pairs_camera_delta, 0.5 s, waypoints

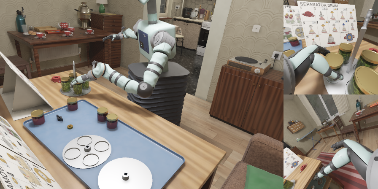R -292 -469 1710, -48 61 -63, -86 -19 47, 81, tips 13 -10 103, 18 89 104, 3 90 105. L -401 -68 1238, -54 37 76, 73 -25 64, 70, tips 13 3 105, 18 -80 106, 3 -80 106. Base. Camera 607, 8 -89 -45

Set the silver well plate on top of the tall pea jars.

R: position x=+0 y=+0 z=+0 rotation rx=+0.0 ry=+0.0 rz=+0.1 | L: position x=+43 y=-11 z=-36 rotation rx=+0.5 ry=-6.0 rz=-3.2 thumb thumb_x=+0 thumb_y=+0 thumb_z=+0 index index_x=+0 index_y=+0 index_z=+0 middle middle_x=+0 middle_y=+0 middle_z=+0 | base forward=+0 left=+0 turn_left=+0.0
